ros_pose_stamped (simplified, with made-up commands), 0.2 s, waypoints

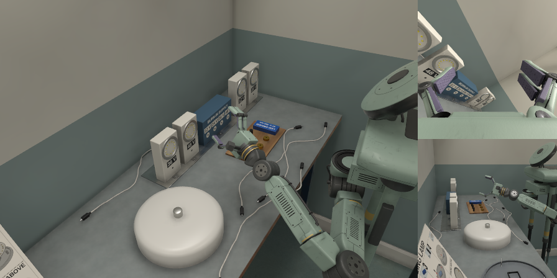R 671 86 291, 85 -46 24, -41 -31 85, 120. Base. Camera 219 994 976, 39 -70 -60, -88 -46 -4
pose: {position: {x: 0.6706, y: 0.0856, z: 0.2912}, orientation: {x: 0.589, y: 0.176, z: 0.556, w: 0.559}}
gripper: {position: 0.1199}
base: {forward: 0.0000, left: 0.0000, turn_left: 0.000}

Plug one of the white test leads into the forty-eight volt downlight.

pose: {position: {x: 0.6777, y: 0.1188, z: 0.2632}, orientation: {x: 0.568, y: 0.391, z: 0.408, w: 0.599}}
gripper: {position: 0.1200}
